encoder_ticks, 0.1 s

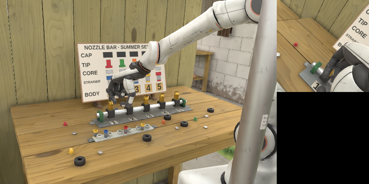R joints -27 1 120 19 24 -30, 528 316 107, -1 13 -99, 84 54 6, 11, tips 24 43 154, 25 90 156, 9 62 105, -14 57 94, -30 56 84. Torso joints 426. Base. Camera -432 534 467, 91 -29 -29, -29 -96 5
1737,2055,3412,2266,2325,1705,11,24,43,154,25,90,156,9,62,105,-14,57,94,-30,56,84,426,0,0,2048

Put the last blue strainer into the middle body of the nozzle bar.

1674,2038,3443,2090,2284,1944,12,24,43,154,24,91,156,9,62,105,-14,57,93,-30,56,84,426,0,0,2048
